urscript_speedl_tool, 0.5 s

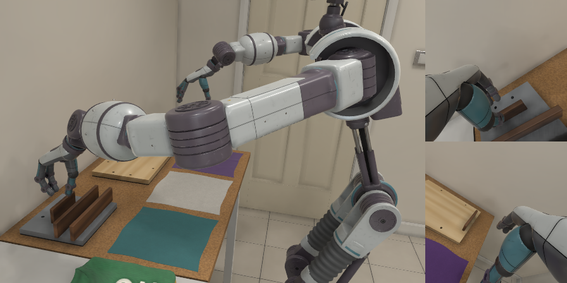R -54 479 1733, -1 100 -1, -98 0 22, 119, tips 21 -14 152, 30 130 154, 6 130 155. L -428 591 1051, 1 100 0, 97 0 -22, 28, tips 21 -34 153, 30 -82 155, 6 -82 154. Base. Camera 697, 2 36 93, 100 -6 0

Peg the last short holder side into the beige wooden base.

speedl(in_tool([0.000, 0.000, 0.000, 0.00, 0.00, 0.00]), a=5) # right
rq_move(0) # right
set_thumb([0.000, 0.000, 0.000]) # right
set_index([0.000, 0.000, 0.000]) # right
set_middle([0.000, 0.000, 0.000]) # right
speedl(in_tool([-0.002, -0.001, 0.024, 0.00, 0.00, -0.02]), a=5) # left
rq_move(196) # left
set_thumb([0.000, 0.000, 0.000]) # left
set_index([0.000, 0.000, 0.000]) # left
set_middle([0.000, 0.000, 0.000]) # left
set_base([0.000, 0.000, 0.000])
